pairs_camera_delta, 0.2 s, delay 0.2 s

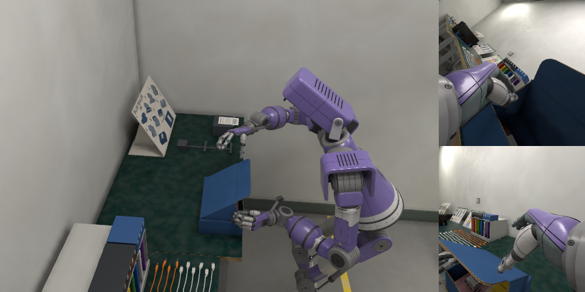R 54 25 1753, -29 94 -20, -78 -35 -51, 96, tips 15 -10 124, 21 102 125, 4 103 125, -13 104 122. L 68 277 1635, -96 -24 12, 19 -32 93, 0, tips 17 -41 123, 20 -54 123, 4 -51 125, -12 -46 119. Base. Camera 2065, 4 -81 -58

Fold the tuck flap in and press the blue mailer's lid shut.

R: position x=+1 y=+43 z=-67 rotation rx=+9.9 ry=+5.6 rz=-12.8 thumb thumb_x=+0 thumb_y=+0 thumb_z=+1 index index_x=+0 index_y=+2 index_z=-1 middle middle_x=+0 middle_y=+0 middle_z=+0 ring ring_x=+0 ring_y=-1 ring_z=+0 | L: position x=-1 y=+1 z=+1 rotation rx=-0.1 ry=+0.4 rz=-0.2 grip=+1 thumb thumb_x=-5 thumb_y=-36 thumb_z=-21 index index_x=-1 index_y=+17 index_z=-8 middle middle_x=+1 middle_y=+18 middle_z=-12 ring ring_x=+0 ring_y=+0 ring_z=+0 | base forward=+0 left=+0 turn_left=+0.0
